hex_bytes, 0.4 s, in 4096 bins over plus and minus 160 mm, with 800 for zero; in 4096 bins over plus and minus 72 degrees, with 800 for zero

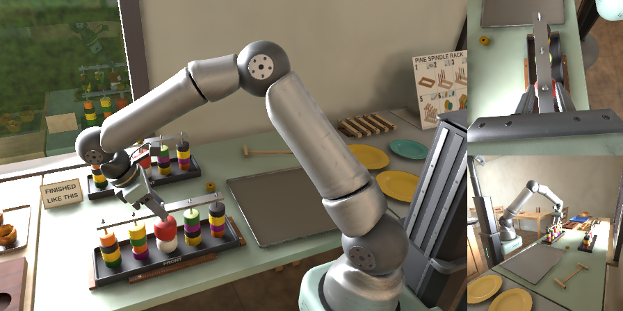R -170 570 667, 46 87 18, 37 0 -93, 36. Base. Camera 718, 0 53 85, 100 -1 0

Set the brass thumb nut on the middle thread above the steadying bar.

97376B6888268017BEAC7800800800
